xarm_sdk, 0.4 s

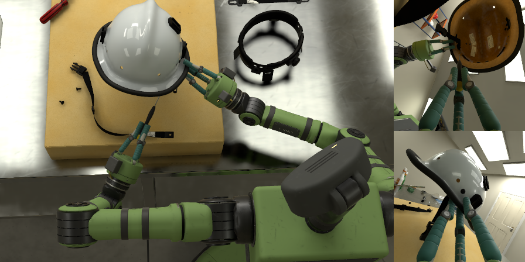R 514 263 1160, 40 81 43, 23 -54 81, 18. L 363 373 1114, 80 -46 39, 45 88 12, 10. Camera -249 333 2586, 38 -6 -92, -5 -100 4
right.set_servo_cartesian([514.4, 263.3, 1159.7, 61.9, -23.9, 166.2])
right.set_gripper_position(151)
left.set_servo_cartesian([363.2, 373.4, 1113.7, 16.5, 65.8, -12.0])
left.set_gripper_position(80)

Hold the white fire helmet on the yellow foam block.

right.set_servo_cartesian([512.8, 262.4, 1161.7, 60.6, -23.5, 166.7])
right.set_gripper_position(0)
left.set_servo_cartesian([397.6, 351.4, 1130.9, 16.6, 66.0, -11.9])
left.set_gripper_position(3)
